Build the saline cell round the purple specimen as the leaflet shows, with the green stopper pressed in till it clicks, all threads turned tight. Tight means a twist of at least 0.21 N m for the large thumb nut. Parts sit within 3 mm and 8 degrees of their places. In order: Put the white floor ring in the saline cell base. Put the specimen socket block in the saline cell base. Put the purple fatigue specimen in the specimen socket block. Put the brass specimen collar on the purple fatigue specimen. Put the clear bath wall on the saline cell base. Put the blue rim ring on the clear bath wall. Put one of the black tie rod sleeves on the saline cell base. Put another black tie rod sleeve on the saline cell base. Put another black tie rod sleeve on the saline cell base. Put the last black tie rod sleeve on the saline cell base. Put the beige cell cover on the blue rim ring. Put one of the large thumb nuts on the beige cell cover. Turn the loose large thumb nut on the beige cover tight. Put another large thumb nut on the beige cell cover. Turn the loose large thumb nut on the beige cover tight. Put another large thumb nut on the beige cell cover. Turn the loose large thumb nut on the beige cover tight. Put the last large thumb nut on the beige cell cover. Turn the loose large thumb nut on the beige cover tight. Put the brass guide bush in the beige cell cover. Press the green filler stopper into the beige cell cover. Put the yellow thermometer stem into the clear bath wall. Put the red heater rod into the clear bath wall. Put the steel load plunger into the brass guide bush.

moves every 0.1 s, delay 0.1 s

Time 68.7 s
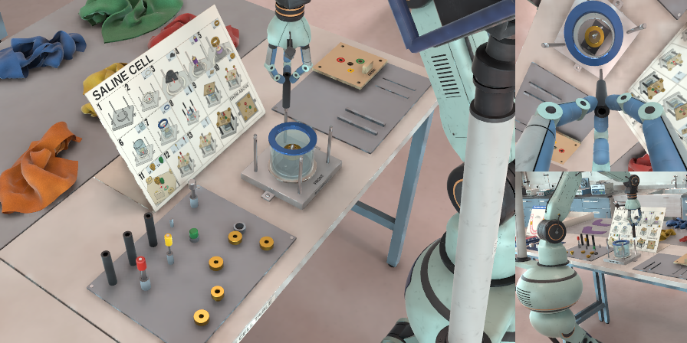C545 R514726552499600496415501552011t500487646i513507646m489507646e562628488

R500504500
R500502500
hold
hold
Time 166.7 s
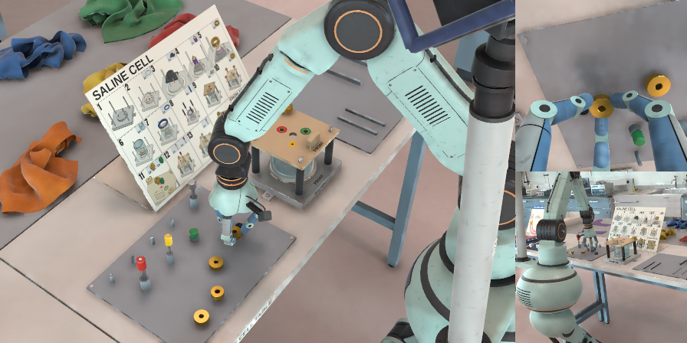C545 R486766478500600500403500475025t500480647i518510646m483511647e539634467

R514468513500483500500i490495496m510493495
R519470517500475500500t500509496i489494495m512492494
R520474518500470500500t500510495i487494494m513491493
R520479517500467499500t500511495i487493494
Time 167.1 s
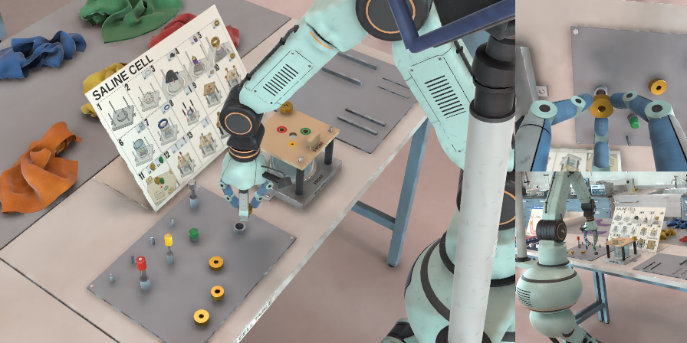C545 R493753485499600500417499444024t500480646i518511646m483510647e551626467

R518484516501467499500
R517486515501467500500m513490493
R516487514500467499500
R516488514500466499500
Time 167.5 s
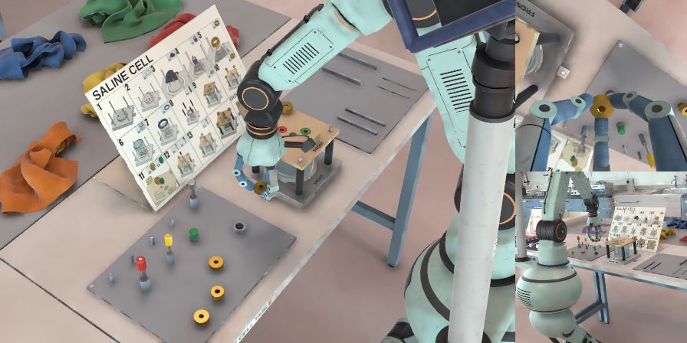C545 R501747491500600500455500411024t500481646i518511646m483510647e559622468

R516488515501466500500
R516488515501466500500
R517489515500467499500
R517489516500466499500
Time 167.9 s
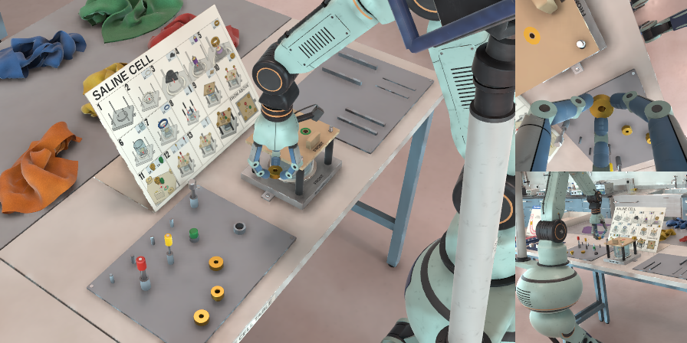C545 R508742498500600500504500400024t500481646i518511646m483510647e565619467

R518490516500466499500
R520490517501467500500
R520493518501470500500
R519497517500474499500
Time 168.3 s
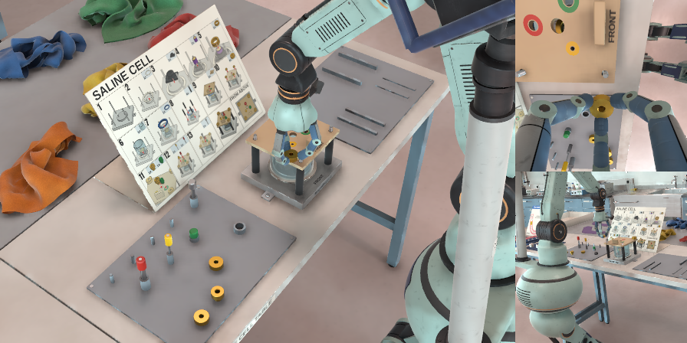C545 R517737505499600500551500414024t500481646i518511646m483510647e571617467

R513504512500484499500
R507509506500492500500
R502508502
hold
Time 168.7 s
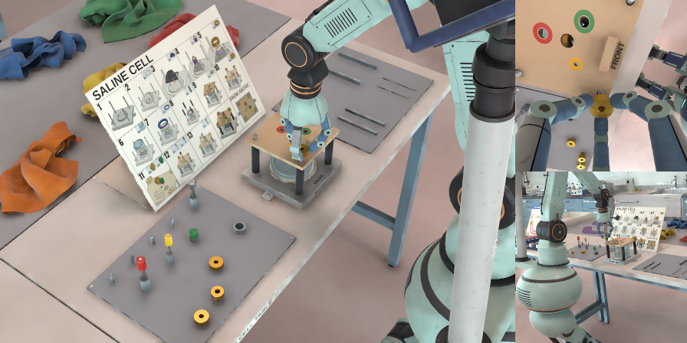C545 R520740509500600499564500423024t500481646i518511646m483510647e571618468

hold
hold
R500501500501500500500
R499502501
R499504501
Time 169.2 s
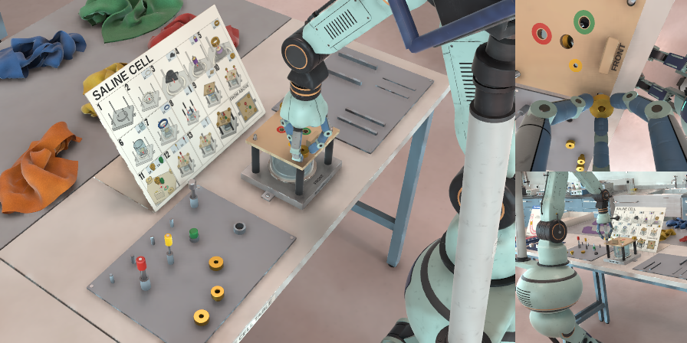C545 R520741509500600500564500423024t500481646i518511646m483510647e570618469

R499504501
R500504500
R500504500
R500505500
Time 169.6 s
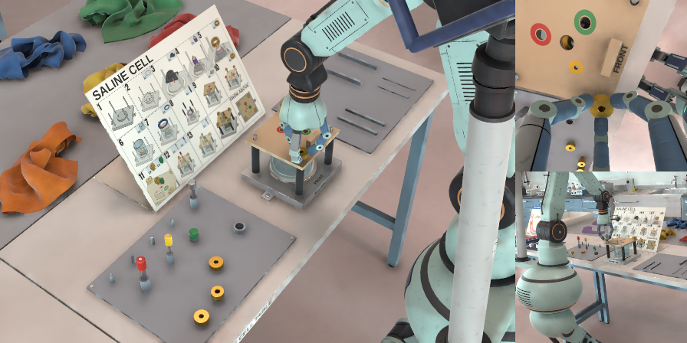C545 R520742509500600501564501423024t500481646i518511646m483510647e569618469

R500505500
R500503500
hold
hold
R500501500500509500500t500510496i487494494m512491493
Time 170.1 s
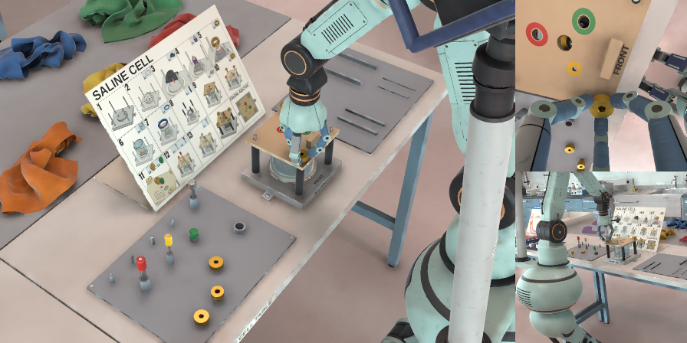C545 R520744509500600500564500423024t500481646i518511646m483510647e568619470

R500500500500520500500
R500500500500536500500t500509497i488495495m511491494
R500500500500551500500
R500500500500558500500t500509496
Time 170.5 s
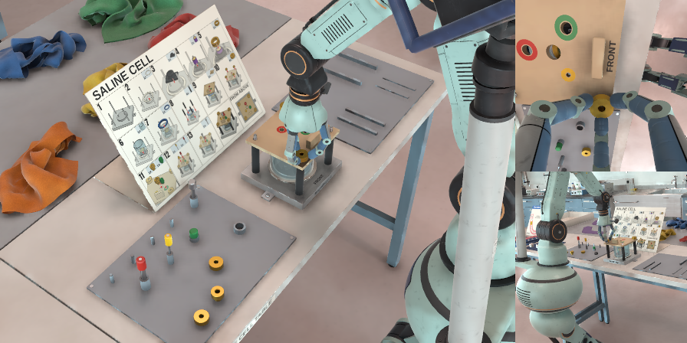C545 R520744509500600500528500404024t500480647i518510646m483510646e568619470

R500500500500559500500i489495495m510492494
R500500500500559501500
R500500499500558501500
R500500499500559500500
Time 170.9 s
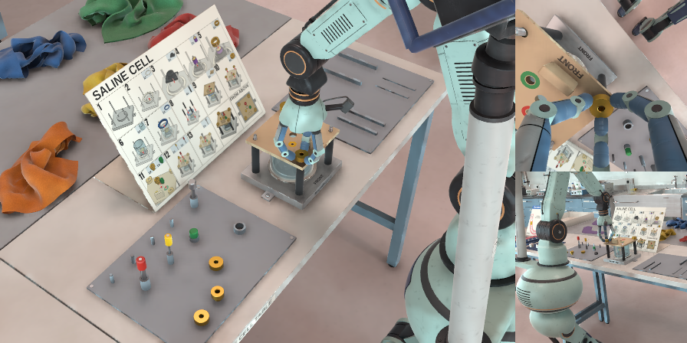C545 R520744509500600501444500417024t500480647i518510646m483510646e568619470

R500499500499559500500
R500499500500558501500
R500500500500558501500
R500499500500560500500
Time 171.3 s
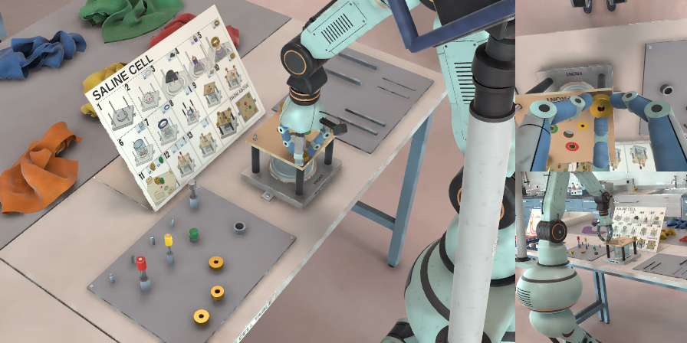C545 R520744509500600501400500491024t500480647i518510646m483510646e568619470

R499499500500559500500
R499499500500558501500
R500499500500558501500
R500499500500560500500
